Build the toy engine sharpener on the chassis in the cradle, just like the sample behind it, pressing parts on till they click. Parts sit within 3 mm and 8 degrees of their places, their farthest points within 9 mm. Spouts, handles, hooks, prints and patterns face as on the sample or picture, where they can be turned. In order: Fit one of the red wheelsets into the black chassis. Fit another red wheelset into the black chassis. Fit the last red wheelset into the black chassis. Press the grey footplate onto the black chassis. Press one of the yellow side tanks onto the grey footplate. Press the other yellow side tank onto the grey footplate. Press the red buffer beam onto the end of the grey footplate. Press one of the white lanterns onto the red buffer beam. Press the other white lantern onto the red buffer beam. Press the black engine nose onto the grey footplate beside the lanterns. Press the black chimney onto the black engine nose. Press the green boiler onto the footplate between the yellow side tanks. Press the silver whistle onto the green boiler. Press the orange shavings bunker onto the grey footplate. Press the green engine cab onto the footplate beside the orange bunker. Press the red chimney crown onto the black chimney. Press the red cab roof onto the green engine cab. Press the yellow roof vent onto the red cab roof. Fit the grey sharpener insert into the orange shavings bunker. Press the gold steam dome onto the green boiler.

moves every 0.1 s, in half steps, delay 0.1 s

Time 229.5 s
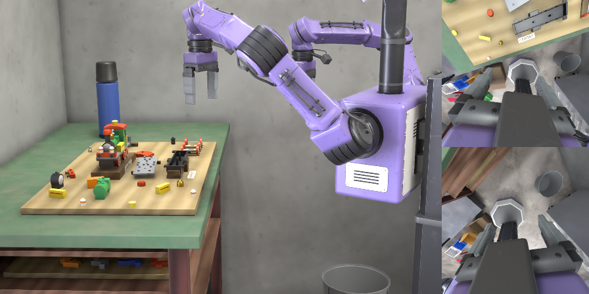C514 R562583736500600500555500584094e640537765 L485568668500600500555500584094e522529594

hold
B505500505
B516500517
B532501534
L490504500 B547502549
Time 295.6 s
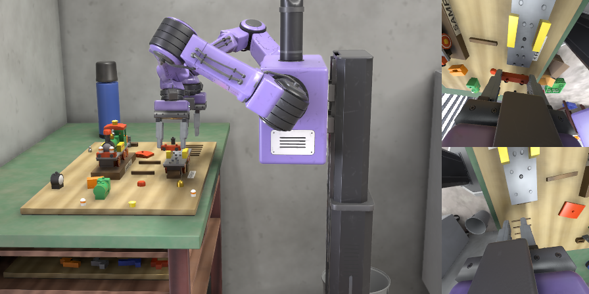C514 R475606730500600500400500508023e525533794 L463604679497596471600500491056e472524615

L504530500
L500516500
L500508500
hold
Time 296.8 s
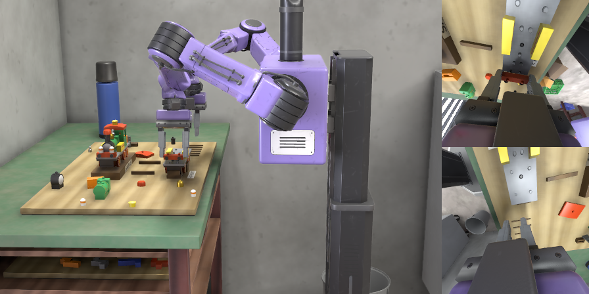C514 R475606730500600500400500508023e525533794 L464610679498596471600500492056e471526617

L500516502e494514502
L500518500e492516500
L500520500
L500520500
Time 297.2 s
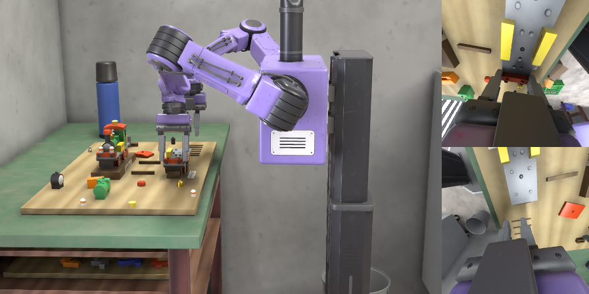C514 R475606730500600500400500508023e525533794 L464613679498596471600500492056e470529617

L500524500
L500526500
L500524500
L500512500
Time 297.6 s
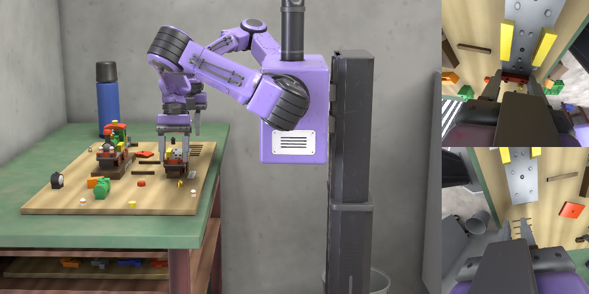C514 R475606730500600500400500508023e525533794 L464613679497596471600500492056e469529618

L500500500
L500494500
L500492500
L500492500
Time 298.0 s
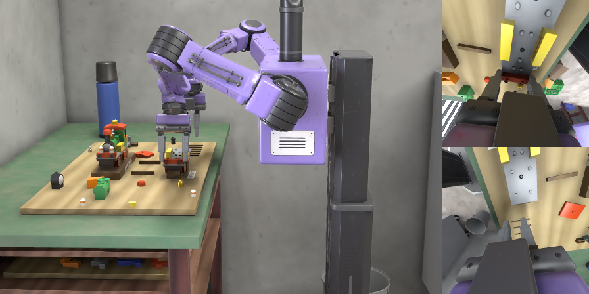C514 R474606730500600500400500508023e525533794 L464613679498596471600500492056e470528617

hold
hold
L500498500
hold
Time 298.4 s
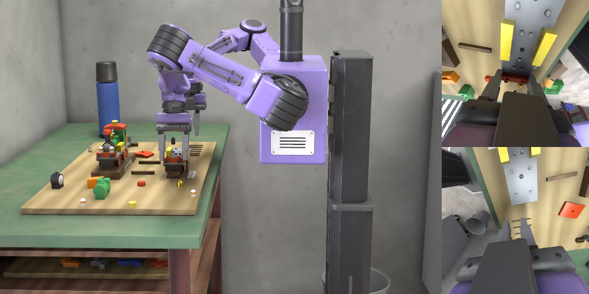C514 R475606730500600500400500508023e525533794 L464612679498596471600500492056e470528617

hold
L500502500
L500506500
hold
L500504500502500500510
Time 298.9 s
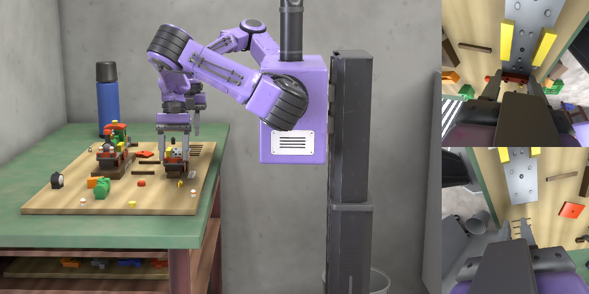C514 R475606730500600500400500508023e525533794 L464613679498596471600500492056e470528618

L500502500500500500504
hold
L502500500500500500500
L502498500
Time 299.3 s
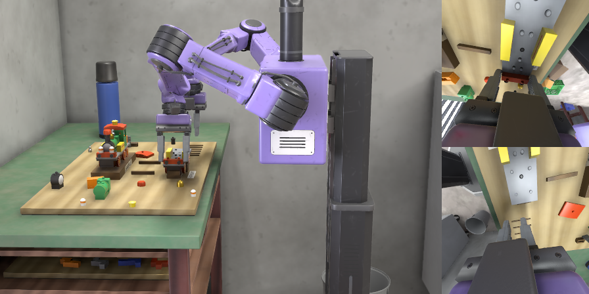C514 R475606730500600500400500508023e525533794 L464613679498596471600500492060e470528618

L500488500
L500478498e504494494
L500466500e506488492
L500462498
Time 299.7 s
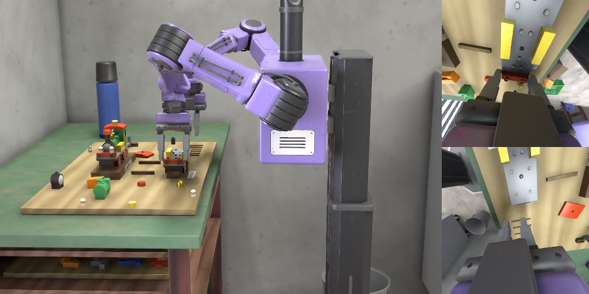C514 R475606730500600500400500508023e525533794 L464612679498596471600500492060e470527617

L492462490
L479468477502500500500
L458474454506500500500
L439480433510500500464e494510412
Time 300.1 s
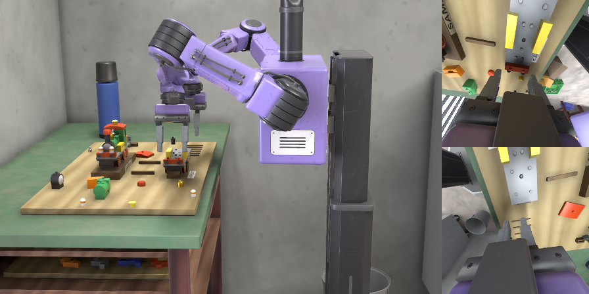C514 R475606730500600500400500508023e525533794 L463605678498596471600500492060e472525614

L428486419512500499500
L424492414512500497500
L422496414512500499500
L422500414512500499500e507534408
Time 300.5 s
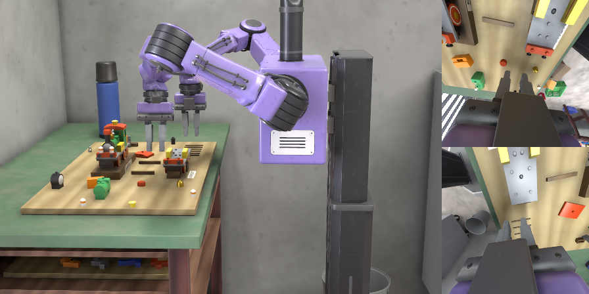C514 R474606730500600500400500508023e525533795 L451602665498598478600500492024e471527598

L422504414512500499500e510538411
L422506414512500499500e510542421
L420510412512500499500e513540429
L420514414512500499500e513542437
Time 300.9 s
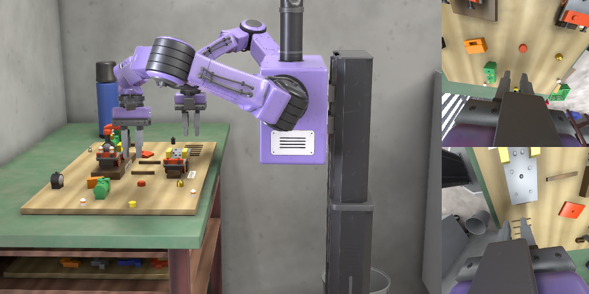C514 R475606730500600500400500508023e525533795 L437602650499599486600500492024e473533582

L422518414512500499500e513542445
L422522414512500499500e512538455
L424526414512500499500e510540461
L426530418512500499500e509536470
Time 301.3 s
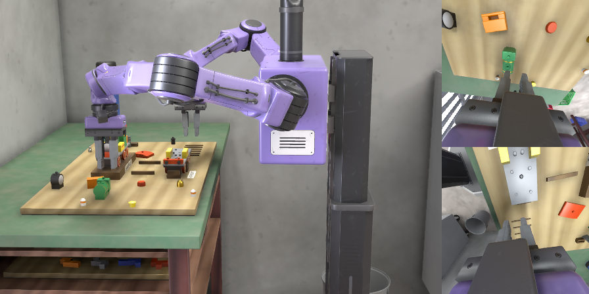C514 R475606730500600500400500508023e525533795 L423606634500600494600500492024e475540572

L441536435e503536480
L460538456506500502500
L479538479
L492536492
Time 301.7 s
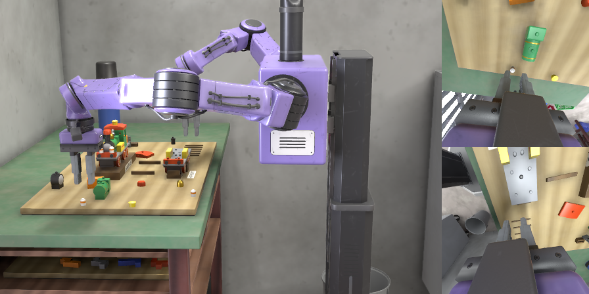C514 R474606730500600500400500508023e525533795 L412611622501600500600499492024e476547568

L498526500
L502518502
hold
hold
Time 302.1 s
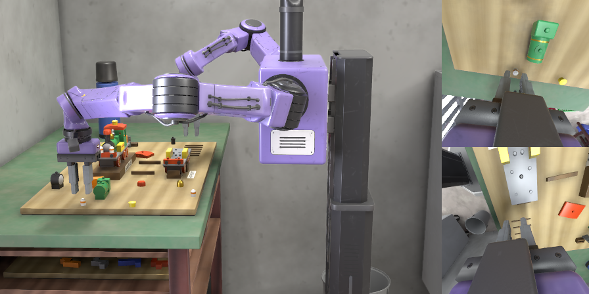C514 R475606730500600500400500508023e525533794 L411617621500600500600500492024e475549568

hold
L500506500
L500514500
L500524500
L500530500
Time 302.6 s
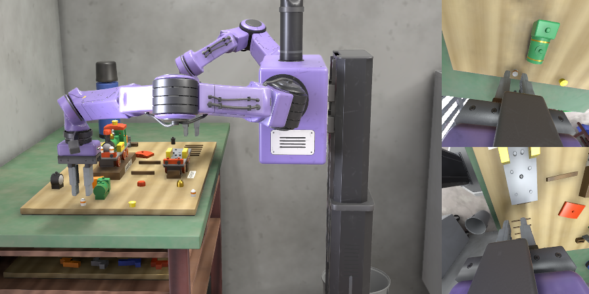C514 R475606730500600500400500508023e525533794 L412618621500600500600500492024e475549568

L502528500
L502524500500498500500
L500516500
L500510500
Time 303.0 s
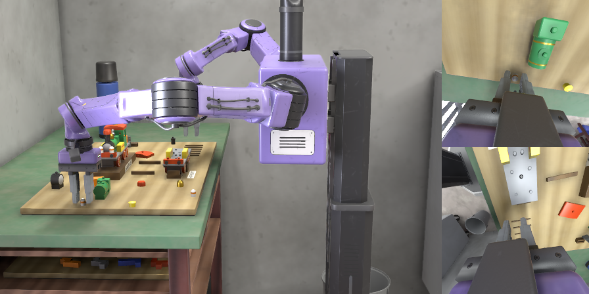C514 R474606730500600500400500508023e525533794 L412623621500600500600500492024e475551568

hold
hold
L500500500500500500477
hold
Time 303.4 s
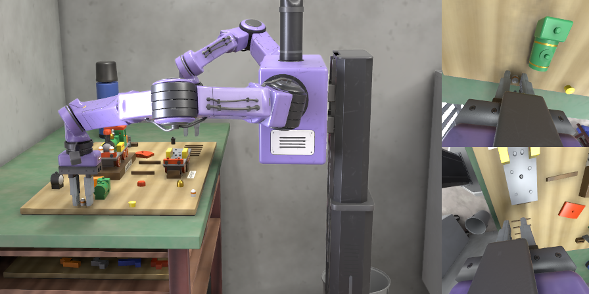C514 R475606730500600500400500508023e525533794 L412624621500600500600500493024e475551568

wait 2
L500498500
L500484500
L500468500
L502450500e506486496
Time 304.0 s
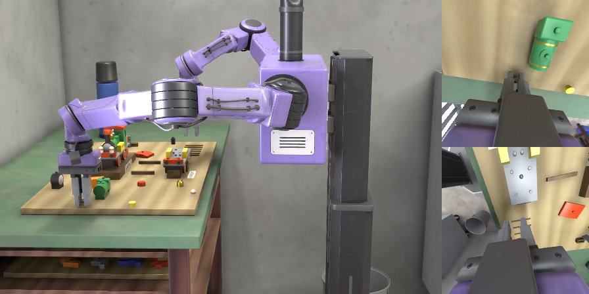C514 R474606730500600500400500508023e525533794 L411624621500600500600500493012e475551568

L504442502
L511438511
L521438525
L543446552
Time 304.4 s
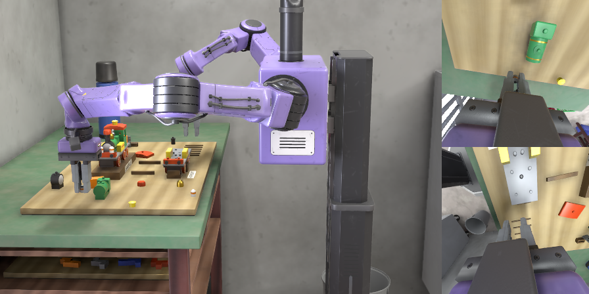C514 R475606730500600500400500508023e525533794 L412614621500600500600500493012e476548567

L564454577e501470512
L579466594e495472520
L585476600e491474526
L585486600e488472535
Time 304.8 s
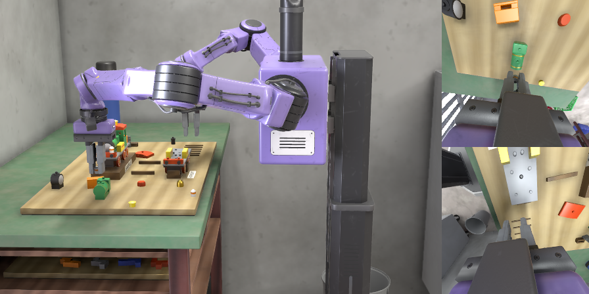C514 R475606730500600500400500508023e525533794 L421606633499600500600501493012e476542569

L585492600e486472541
L585496600e482474549
L585500600e483476555
L585506600e481478563
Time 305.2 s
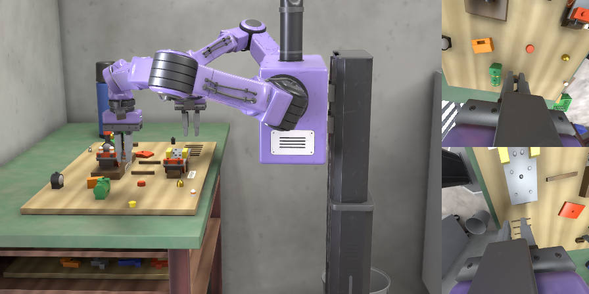C514 R474606730500600500400500508023e525533794 L436604650499600500600501493012e474537576

L585510600e481480569
L583510598e482482575
L579512594e484484577
L562512575e487490565
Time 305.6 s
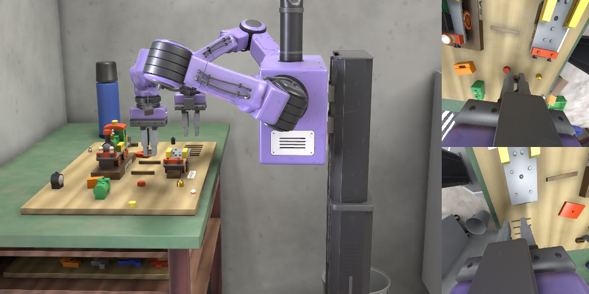C514 R475606730500600500400500508023e525533794 L451605668500600500600500493012e470533588

L543514552
L521512525
L508512508
L502508500
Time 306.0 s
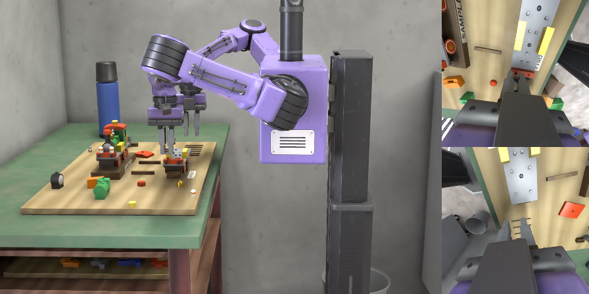C514 R475606730500600500400500508023e525533794 L460607679500600500600500493012e468532598

hold
L500502500
hold
hold
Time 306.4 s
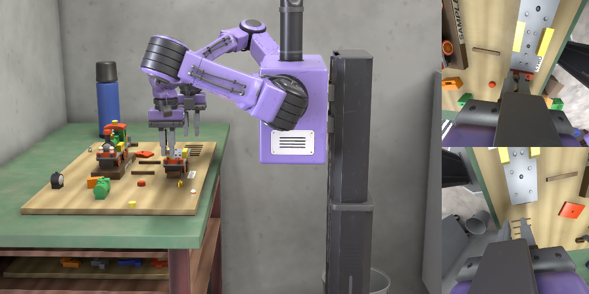C514 R475606730500600500400500508023e525533794 L460608679500600500600500493012e468532598

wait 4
L500502500
L500506500
L500510500
L500512500
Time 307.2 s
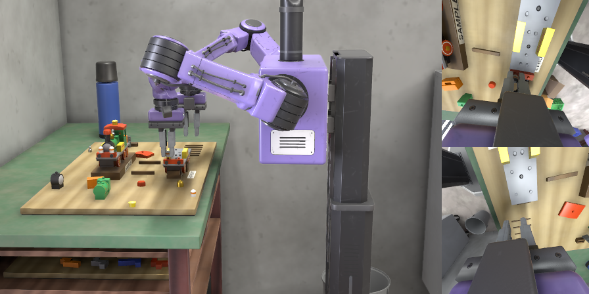C514 R475606730500600500400500508023e525533794 L460609679500600500600500493012e468533598

L500514500
L500516500
L500516500
L500520500
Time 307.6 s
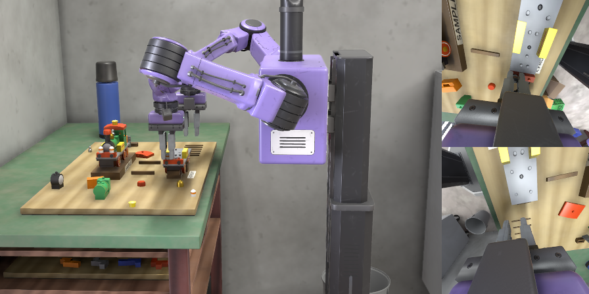C514 R475606730500600500400500508023e525533794 L460611679500600500600500493012e468533599

hold
hold
L500508500
L500500500
L500496500
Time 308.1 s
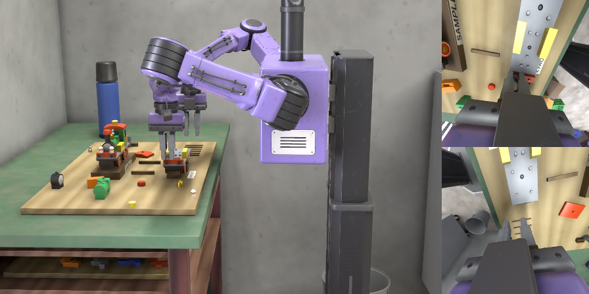C514 R475606730500600500400500508023e525533795 L460611679499600500600501493012e468533599

L500492500
hold
hold
hold
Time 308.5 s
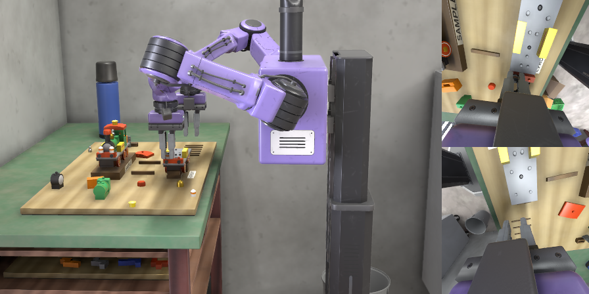C514 R474606730500600500400500508023e525533794 L460610679500600500600500493012e468533599

L500498500
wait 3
L500502500
L500506500e496512496
L500508500e496512496
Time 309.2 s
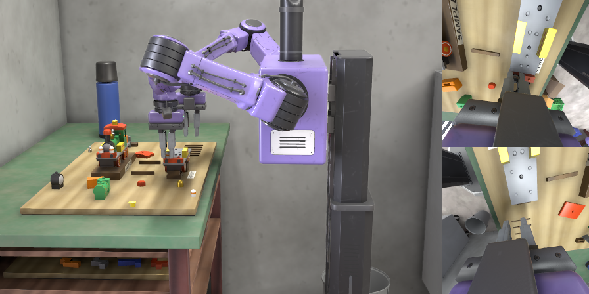C514 R475606730500600500400500508023e525533794 L460610679500600500600500493012e468532599

L500504498500500500510
L500500500500500500505
hold
hold
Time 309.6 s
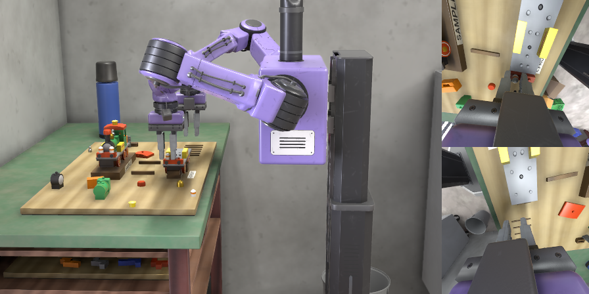C514 R475606730500600500400500508023e525533794 L460611679500600500600500493017e468534598

hold
L500490498
L502478498
L502466500
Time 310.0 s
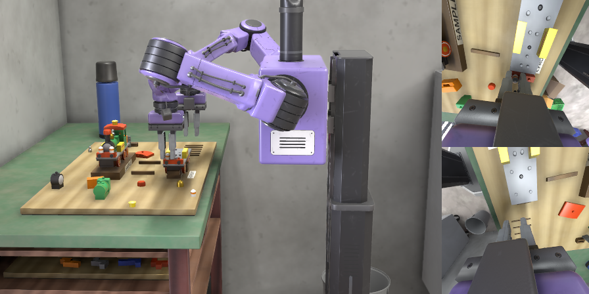C514 R474606730500600500400500508023e525533794 L460610679500600500600500493017e468534599

L500464500
L490466498500496500500
L480470495502490500500
L459476488502478500500
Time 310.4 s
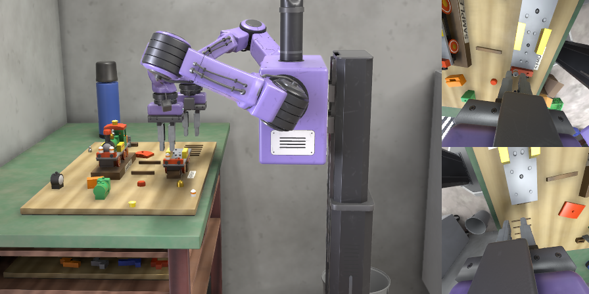C514 R475606730500600500400500508023e525533794 L459604679500600500600500494017e469530598

L441480483504466500526e503500484
L427486480504458500500e501504484
R500500498 L421490480506456500500e499506486
R501500486 L421494480504456502500e500504492
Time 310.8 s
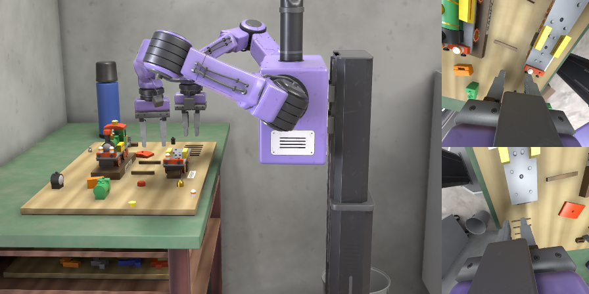C514 R475606730500600500400500508023e525533794 L449600676500600502599500514043e470530595

R502498468 L421498480504456502500
R503496434 L421500480504456502500
R503496404 L419502478504456502500
R504496384e418444418 L419504478504456504500
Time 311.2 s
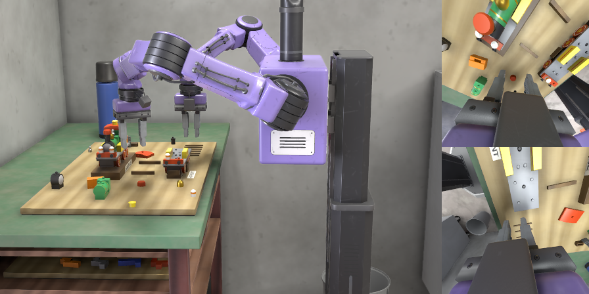C514 R475606723500600500400500508023e521529791 L435600673498600505592500540043e470530594

R506498376e417450408 L421508476504456504500
R506498374e421458402 L421508478504456504500
R508498371e429464395 L421510478504456504500
R508500371e435472391 L421510480504456506500
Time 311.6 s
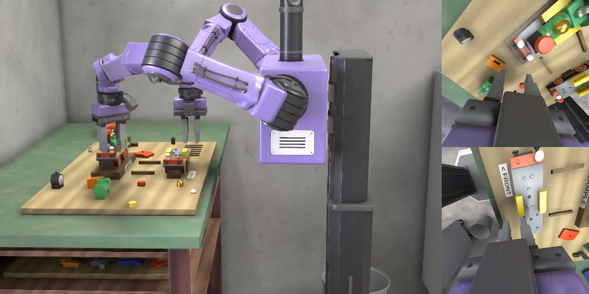C514 R476605702500600501400500508023e507520776 L421601669495600506578500563043e469532596

R508502371e442480389 L421514478504456506500
R506504372e448488386 L421514478504456506500
R506506374e454494384 L419516478502456504500
R506510374498502500500e460502384 L419516478502454504500
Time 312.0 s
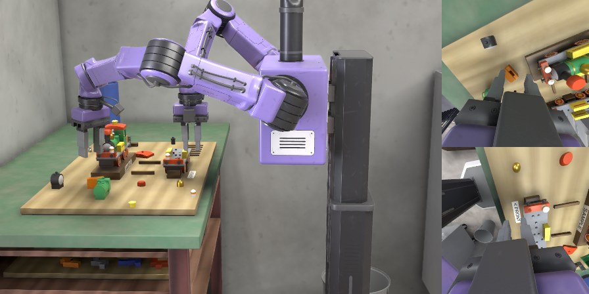C514 R477606679500600501400500508023e496515755 L407604665491599507558500582043e467534599

R506514374 L421516480502456506500
R506518372 L421518478502456506500
R506522372 L425516480502458506500
R506526374e484532385 L441516483500466506500
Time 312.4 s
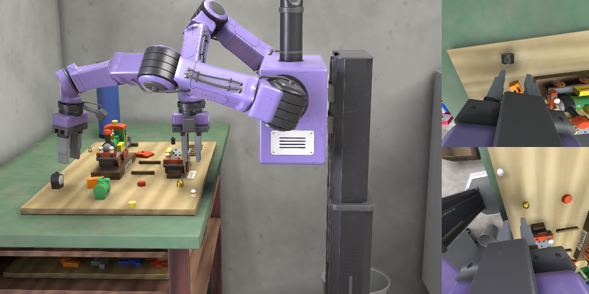C514 R478608657501600501400501509023e490516734 L393607661487599505534500594043e465539605

R506528382e489540392 L459514490500478504500
R505528406 L478512495500488504500
R503526434 L490510498
R500524466
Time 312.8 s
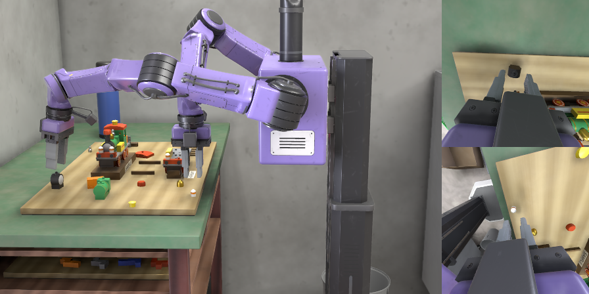C514 R480613638501600501400501508023e489522715 L386609658485599503520500598043e464543611

R499520486
R500516498
hold
R500504500 L500500500
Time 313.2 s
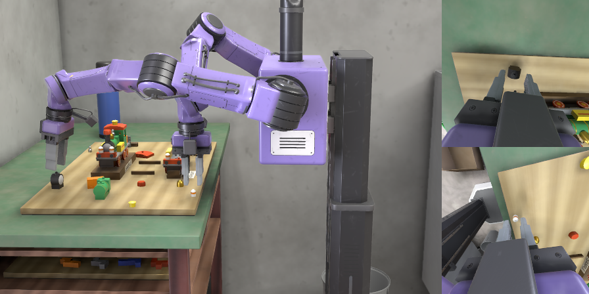C514 R480617635500600500400500508023e488525710 L385610659484599503520500598043e464544611

hold
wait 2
R500506500
R500514500
R500524500
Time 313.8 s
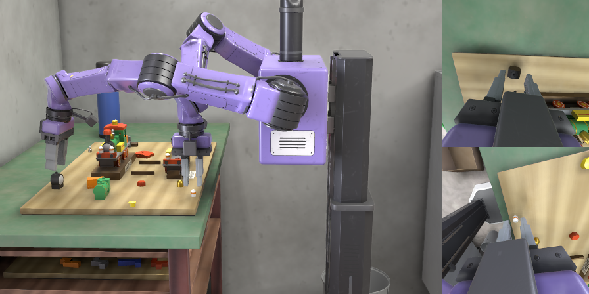C514 R480618635500600500400500509023e488525710 L385610659484599503520500598043e464544611

R500528502
R500528502
R500524500
R500516500
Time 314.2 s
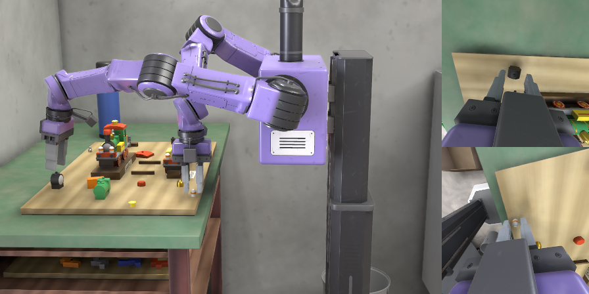C514 R480622635500600500400500509023e488527709 L385610659484599503520500598043e464544611

R500510500
R500504500
hold
hold
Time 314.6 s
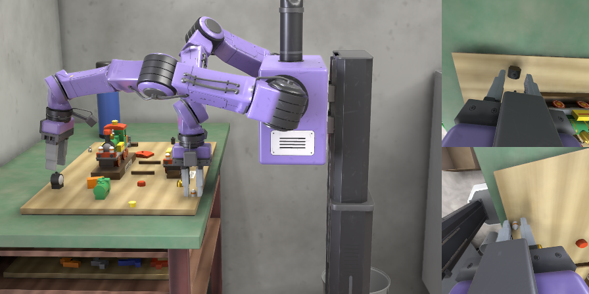C514 R479624635500600500400500508023e487528708 L385610659484599503520500598043e464544611

R500500500500500500477
hold
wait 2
R500494500
R500486500
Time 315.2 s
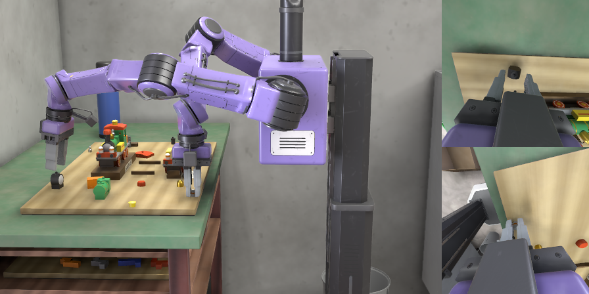C514 R479624635500600500400500508012e487528708 L385610659484599503520500598043e464544611

R498474506
R497466518e497486528
R490460543e496478550
R481456571
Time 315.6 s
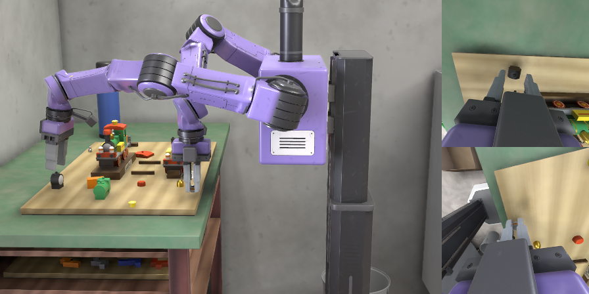C514 R479620636500600500400500508012e488526710 L385610658484599503520500598043e464544611

R475454593
R471454606
R473456607e509474606
R471462608
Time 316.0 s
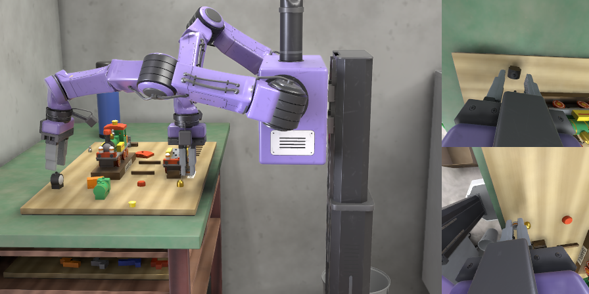C514 R475613650500600499400500508012e488520724 L385610659484599503520500598043e464544611

R471470608
R471482608
R477492595
R483500571e511508562
